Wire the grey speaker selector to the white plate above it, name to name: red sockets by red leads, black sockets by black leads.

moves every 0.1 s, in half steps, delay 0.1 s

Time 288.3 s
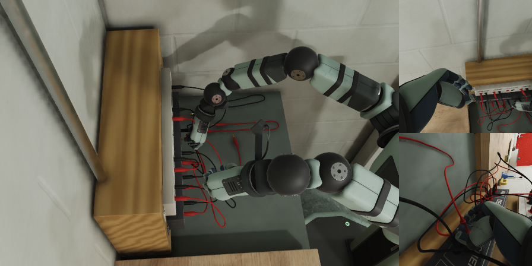C560 R489806421444581516504522403001t515529590i517547592m505537553r492536547e568720430 L508695340492580560590479539008t513471605i518450605m503450605r490449602e601682303

hold
hold
Rt501513494i502487492r500500501
Rt500506497i500494496m500499503r500499503
Rt500498500i499504499m500499507r500500506
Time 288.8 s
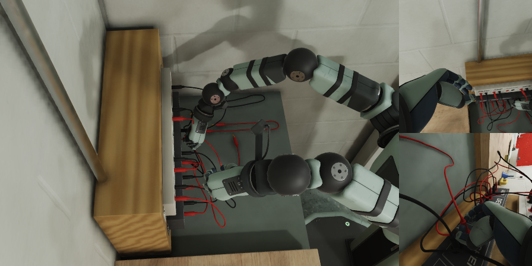C560 R488806421444581516504522403001t515529590i516547592m505537553r492536547e567721430 L508695339492580560590479539008t513471605i518450605m503450605r490449602e601682303

Rt499495501i499508499m500500507r500498507
Rt499494501i499508500m500500506r500498506
Rr500499503
Rt500498500i500502500
Rm500500501
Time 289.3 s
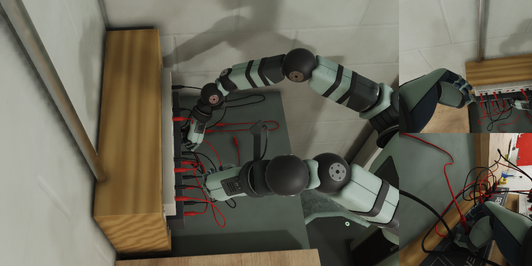C560 R487806420444581516504522403010t514523591i514555592m505536562r492534555e567722430 L508695339492580560590479539008t513471605i518450605m503450605r490449602e601682303

hold
R503498497
R508498498i500499500
R515498500
R521498501t500501500
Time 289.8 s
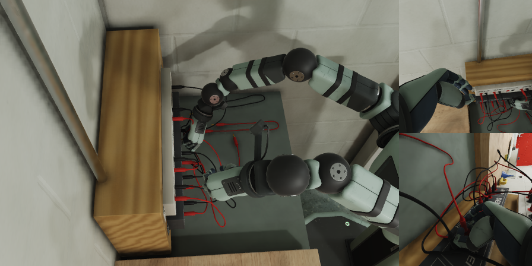C560 R487806420444581516504522403011t514523591i515556591m505536562r492534555e567721430 L508695339492580560590479539008t513471605i518450605m503450605r490449602e601682303

R529498501t500504499i500497499m500500499
R527496499t500501500i500499500m500501500
Rt500502499i500497499m500501500
Rt500507497i501493497m500500498r500500498
Rt500499500i500500501m500499500r500500501
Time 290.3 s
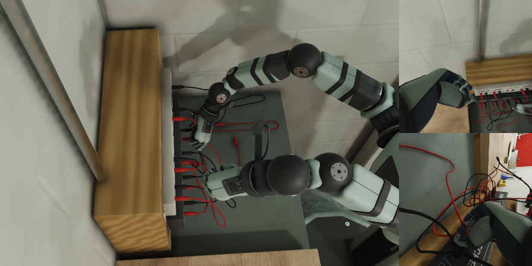C560 R492806421444581516504522403008t515525590i515554591m505537562r492534555e569717430 L508695339492580560590479539008t513471605i518450605m503450605r490449602e601682303

Rt500498501m500500501r500500501
R504498499
hold
hold
Rt500502500i500497500
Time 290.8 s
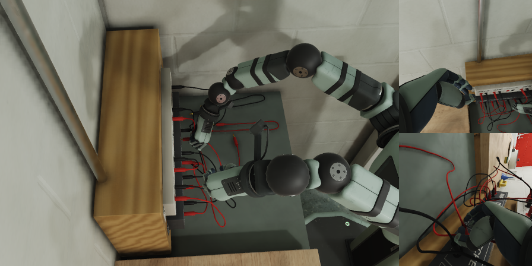C560 R492806421444581516504522403008t514525590i515554592m505537562r492534556e569717430 L508695339492580560590479539008t513471605i518450605m503450605r490449602e601682303

Rt500505500i501494500
hold
R503498497i501494499
Rt500502500i500494499
Rt500502500
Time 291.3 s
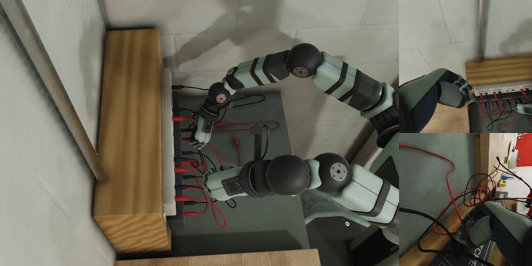C560 R492806421444581516504522403000t515529590i516548592m505537562r492534556e569717430 L508695339492580560590479539008t513471605i518450605m503450605r490449602e601682303

Rt500501500i499500500
Rt501506497i502493496m500500499r500500499
Rt502516490i503484489m500500497r500500497
Rt503523483i505478481
Rt503524482i504478480m500500497
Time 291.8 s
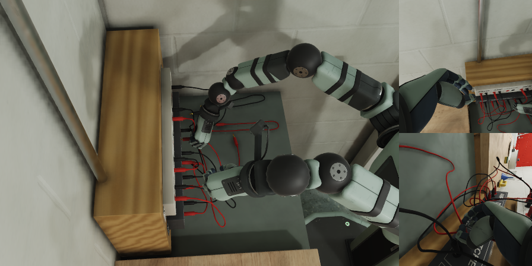C560 R492806421444581516504522403000t515530591i517545592m505537561r492534554e569717430 L508695339492580560590479539008t513471605i518450605m503450605r490449602e601682303

Rt504524482i505477480m500500497r500500498
Rr500500498
Ri506477479m500500497r500500498
Rt505525481i506476478r500500498
hold
Rm500500498r500500498
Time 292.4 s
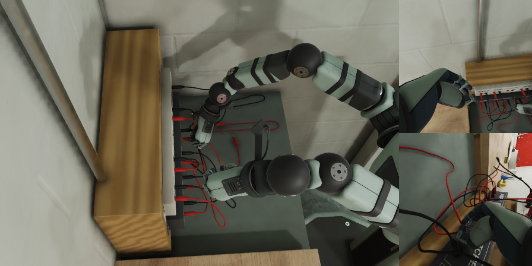C560 R493806421444581516504522403000t514530591i516545593m505537556r492534550e569717430 L508695339492580560590479539008t513471605i518450605m503450605r490449602e601682303

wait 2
Rt505526480m500501498r500501499
R498498499
R495496497
R491496496
R484496496r500501499
R478494494
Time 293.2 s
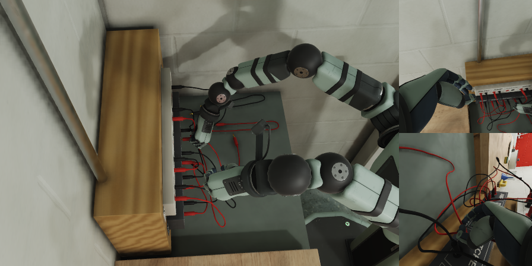C560 R493806421444582516504522403000t514530592i516545593m505538553r492535548e569717430 L509695339492580560590479539008t513471605i518450605m503450605r490449602e601682303

R471494493
R469496494
hold
R481496499
hold
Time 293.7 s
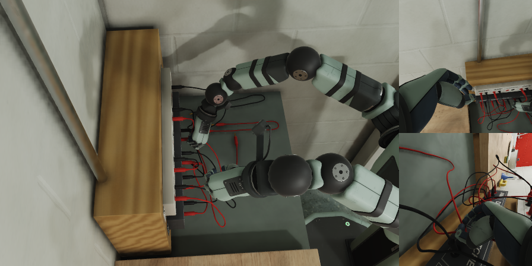C560 R491806420445582516505522403000t517530591i516544591m505538553r492536547e568720430 L509695339492580560590479539008t513471605i518450605m503450605r490449602e601683304

hold
R491498498t502525481i505478481
R499498498t500517489i503486490m500499503r500499502
R502498499t499502498i500502498m500498506r500498505
R502496499t498494499i499511500m500499505r500499506
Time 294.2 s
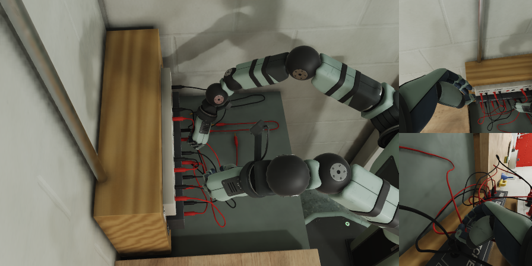C560 R491806420444581516505522403000t517530591i516544592m505537554r492535548e568719430 L508695339492580560590479539008t513471605i518450605m503450605r490449602e600683304

R503494497t497492500i498512500m500499506r500499505
R509490496t498491500i498510501m500500505r500500504
R521482501t499496500i499503500
R535476505500502500500t500502500i500498500
R559484511494510493500t500504500i500495500
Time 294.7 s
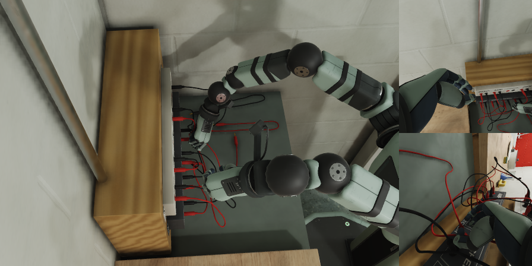C560 R493803420444581516504522403011t514522590i514556591m505536562r492534555e569715430 L508695339492580560590479539008t513471605i518450605m503450605r490449602e601682303

R577494517488518487500t501504500i501495500e532464529
R586500521484524486500t501503500i501495500
R589504522481526484500t500502500i500495500
R587508524479528485500t500502500i500496500
R585512525480528487500t500502500
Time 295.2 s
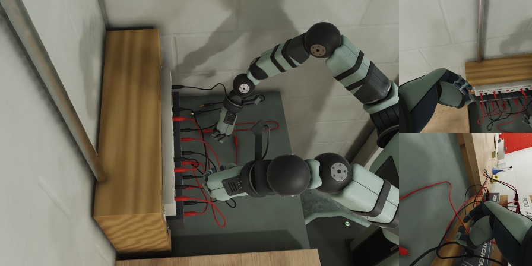C560 R515803426457589515486509401003t515527590i515549592m506536562r492534555e579705437 L508695339492580560590479539008t513471605i518450605m503450605r490449602e601682303

R570522523483528490500t500503500
R553530519488530495500t500503500
R533532514494534500500t500504498i501495498m500500499r500500499
R519532509499536504500t499500500i500499500m499500500r500499500
R510532508502536506500t500502499i500498499
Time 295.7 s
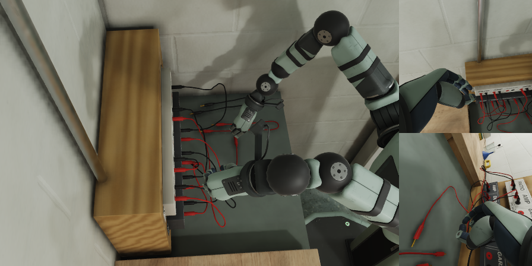C560 R530811432465593515457499410000t515531590i516545591m506536562r492534555e586704447 L508695340492580560590479539008t513471605i518450605m503450605r490449602e601682303

R506532507502536506500t500500501i500502501m500500501r500500501
R503532505502536506500
R503532505503536505500
R502534506503536503500
R501532504503536503500t500498500i499502500
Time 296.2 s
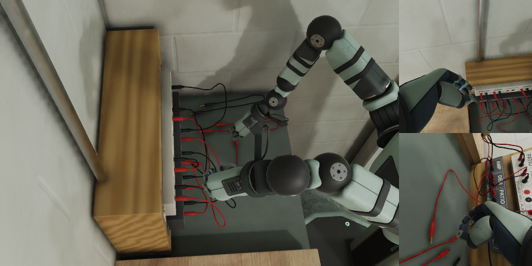C560 R531820434469591529429497430000t515532591i516547592m505536563r492534556e583710448 L508695339492580560590479539008t513471605i518450605m503450605r490449602e601682303

R501532504503536505500t500495500i499506500
R501534504504534507500t500492500i499509500
R501546504509522510500i499507500
R501554504513508511500
R503550503513502511500
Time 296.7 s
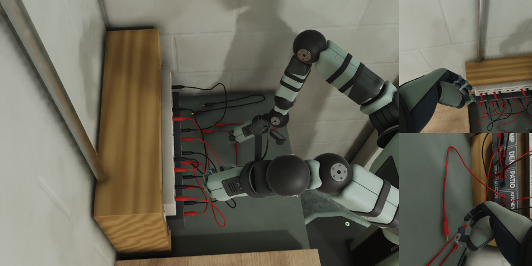C560 R531832436472587542413495452009t514524590i515555592m505536563r492534556e575720445 L508695339492580560590479539008t513471605i518450605m503450605r490449602e601682303

R502536501511502510500
R501518498
hold
hold
hold
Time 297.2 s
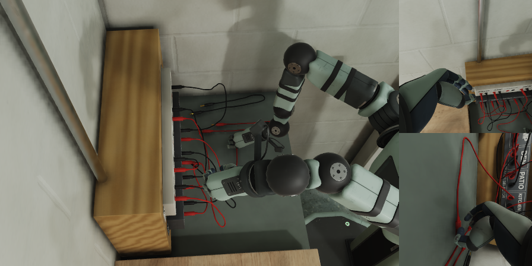C560 R531838437468582547412494452010t514523591i514556592m505536563r492534556e570730443 L508695339492580560590479539008t513471605i518450605m503450605r490449602e601682303

R501506504499494498500
R500514508501488498500
R501516504
R502514499t500502500i500498500
R501508498t500505500i501495500
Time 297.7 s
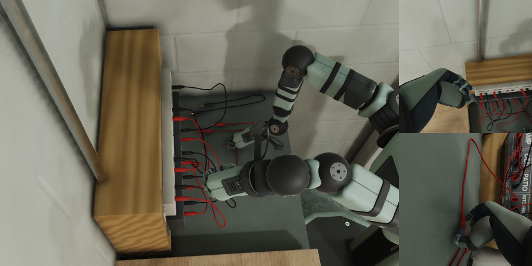C560 R530841438467583546415495447010t514524590i514556592m505536563r492534556e570732442 L508695340492580560590479539008t513471605i518450605m503450605r490449602e601682303

R504506499
Ri500495500
Ri500495500
R504506501
Rt501498500i500499499
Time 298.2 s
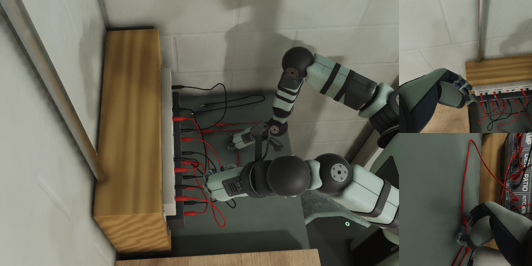C560 R530842437466582546415494448003t513528590i515551592m505536563r492534556e569734442 L508695339492580560590479539008t513471605i518450605m503450605r490449602e601682303

Rt502502498i501496497m500500498r500500498
Rt502506497i502492496m500500497
Rt502507497r500500497
Rt502507498i501493498m500500497
Rm500500497r500500498
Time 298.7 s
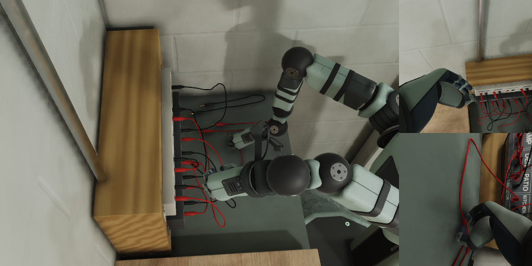C560 R530842438466582546415494448002t513528589i516549590m505536560r492534553e569734442 L508695339492580560590479539008t513471605i518450605m503450605r490449602e601682303

R506502500t503509496i501491497r500500498
R506484500t503511495i502490496m500500497r500500498
R506462500499498498500i502489495r500500498e516464512
R506442500497490497500i501490495m500500497r500500498e522446511
R509432502495480495500t501507497i498494497r500500498e527436509
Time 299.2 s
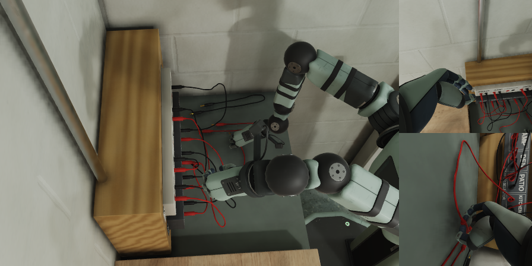C560 R531837438467583544416495446000t514529589i519548591m505536555r492534550e571730443 L508695339492580560590479539008t513471605i518450605m503450605r490449602e601682303

R508430500494472493500t502505498i498495498m500501498r500501498
R508434500494466491500i499495498r500501498
R507436502494464491500m500501499
R507436502495466491500r500501499
R506436500495466489500
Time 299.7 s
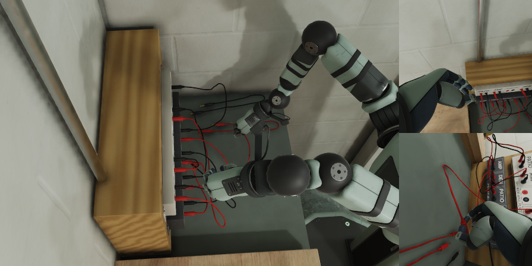C560 R532819438462588529435497424002t515528590i515548591m505537553r492535548e580712445 L508695339492580560590479539008t513471605i518450605m503450605r490449602e601682303

R506436500495466489500
R506434500497466488500
R504434501497466488500
R500434500499466488500
R496432501499468490500
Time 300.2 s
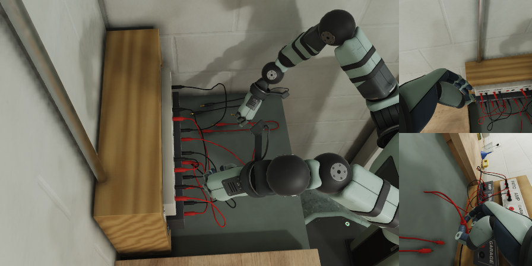C560 R533801438465593514462499408002t515528590i515548591m505538553r492536547e588699442 L508695339492580560590479539008t513471605i518450605m503450605r490449602e601682303

R484418502498474494500
R474406503499480498500
R460404504500484500500
R448414506502484499500
R439440506508482506500
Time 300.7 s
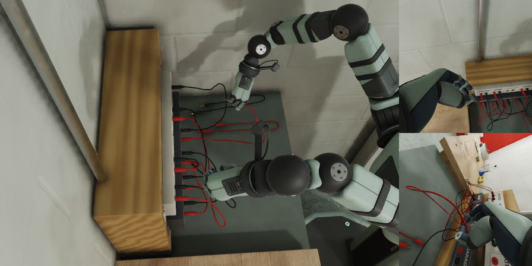C560 R525777439467594506483500402002t515528590i515548591m505538553r492536547e593693441 L508695339492580560590479539008t513471605i518450605m503450605r490449602e601682303

R433466505516482514500t501508496i501494497
R429486504520482520500t501509496i502493496
R428498503523480523500t501508496i501494497
R431504504521480523500t501509496i501493496
R431508504518482520500t501510495i501491495
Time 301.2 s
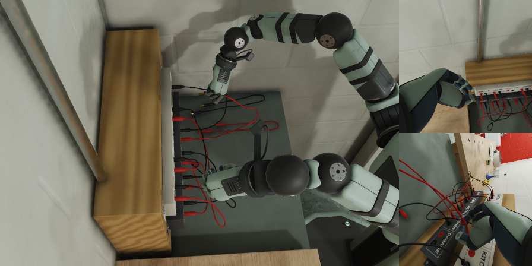C560 R505771442451586514500516401002t514529590i516548591m505538553r492536547e586699440 L508695339492580560590479539008t513471605i518450605m503450605r490449602e601682303

R435514503510490514500t502511494i502490495
R442516499t502513493i502489494
R456516499i502488493
R470512498t502514493i501488493
R489504497t502511495i499489494
